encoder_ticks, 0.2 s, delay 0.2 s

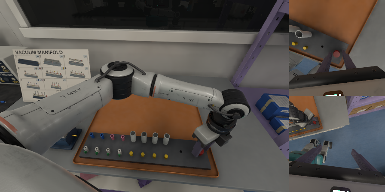R joints 4 134 27 108 -38 100 -148, 307 -316 405, 0 0 -100, 0 -100 0, 128. L joints 83 1 -94 79 -96 85 132, 437 -61 47, 0 0 -100, 80 -60 0, 44. Torso joints 352. Base. Head 27 42. Camera 145 38 528, 66 34 -67, 45 -89 0
2099,3568,2353,3274,1614,3181,361,128,2990,2060,979,2947,952,3011,3548,44,352,0,0,2048,2354,2526

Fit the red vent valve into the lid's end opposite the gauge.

2099,3568,2353,3274,1614,3181,361,128,2984,2060,973,2944,946,3004,3547,4,352,0,0,2048,2356,2526
